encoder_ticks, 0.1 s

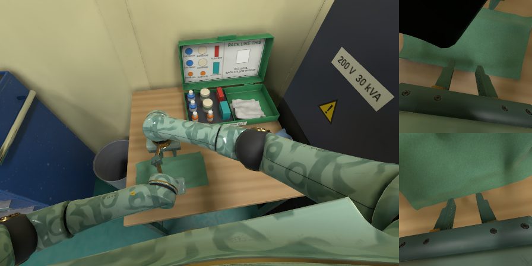R joints 50 -7 -74 50 67 -91 -91, 451 42 48, 6 -1 -100, 8 100 -1, 40. L joints 34 22 -86 104 41 -98 111, 327 47 47, 38 -2 -93, -7 -100 0, 40. Torso joints 442. Base. Head -11 56. Camera 105 -14 687, 55 -11 -83, -20 -98 0
2614,1967,1208,2622,2813,1012,1013,40,2440,2300,1066,3236,2510,932,3314,40,442,0,0,2048,1918,2687

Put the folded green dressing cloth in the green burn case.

2615,1962,1208,2607,2810,1022,1004,40,2440,2300,1065,3230,2507,940,3311,40,442,0,0,2048,1919,2687
